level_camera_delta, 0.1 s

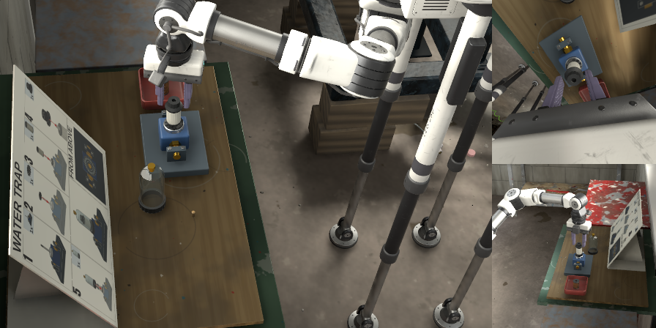R -58 1180 1161, 0 100 0, -100 0 9, 41. Base. Camera 1338, 6 76 65, 100 -7 0

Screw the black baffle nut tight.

R500499500500442500500 B500500500
